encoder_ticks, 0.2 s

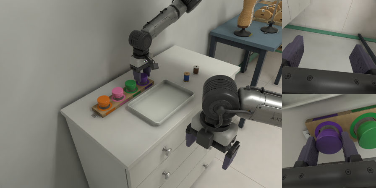R joints -35 38 14 107 40 -77 92, 208 -490 55, 0 0 -100, 100 -3 0, 48. L joints 35 8 -60 88 34 -100 60, 448 -16 141, 0 0 -100, 0 100 0, 94. Torso joints 522. Base. Camera 823 136 618, -55 -57 -61, -69 72 -5
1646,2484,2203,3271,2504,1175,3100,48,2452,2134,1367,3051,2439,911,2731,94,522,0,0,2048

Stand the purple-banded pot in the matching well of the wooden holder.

1647,2484,2202,3269,2503,1176,3099,58,2452,2135,1367,3052,2439,911,2731,94,522,0,0,2048
